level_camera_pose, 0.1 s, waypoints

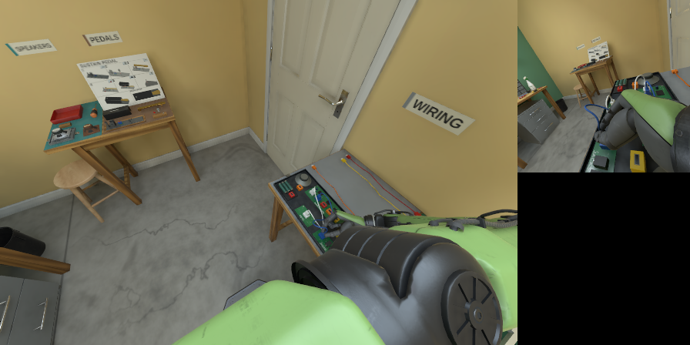R 255 653 232, -71 59 -38, -48 -2 88, 0, tips 18 37 124, 18 54 124, 7 44 72, -10 41 64. Base. Head -29 52. Camera 701, 0 78 62, 100 0 0
R564663308429559462452498588000t500500500i500500500m500500500r500500500 B500500500 E500500

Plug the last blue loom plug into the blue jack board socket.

R564664308429559462452499588000t497498500i499502501 E503499
